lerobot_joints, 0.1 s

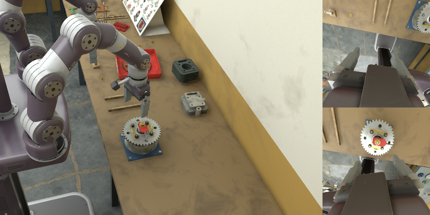R joints -22 11 27 98 0 44 0, 400 -53 238, -1 0 -100, 36 -93 -1, 94. L joints 8 -19 22 126 0 50 -8, 285 221 311, 1 1 -100, -1 -100 -1, 94. Torso joints 798. Base. Camera 88 -1007 1199, 29 66 -69, 94 -32 9
{"right_j1.pos": -21.5, "right_j2.pos": 10.7, "right_j3.pos": 26.9, "right_j4.pos": 98.4, "right_j5.pos": 0.5, "right_j6.pos": 44.4, "right_j7.pos": 0.1, "right_grip.pos": 100, "left_j1.pos": 7.7, "left_j2.pos": -18.7, "left_j3.pos": 21.7, "left_j4.pos": 126.0, "left_j5.pos": -0.4, "left_j6.pos": 50.4, "left_j7.pos": -7.9, "left_grip.pos": 100, "t1.pos": 798.1, "forward.pos": 0.0, "left.pos": 0.0, "turn_left.pos": 0.0}

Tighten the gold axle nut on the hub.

{"done": true}
